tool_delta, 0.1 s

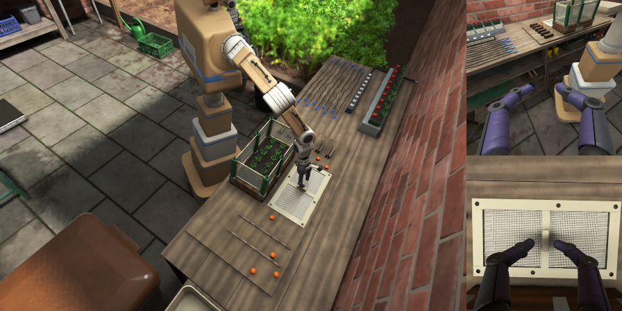R 396 987 613, 27 95 -18, -59 2 -81, 31, tips 0 -24 146, 0 23 146. L 107 833 1651, 37 51 -77, -90 0 -44, 38, tips 0 28 146, 0 -27 146. Base. Camera 1073, 3 79 61, 100 -4 0

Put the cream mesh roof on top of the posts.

R498502506499501497501t500500500i500500500 L500500500500500500501i500500501 B500500500
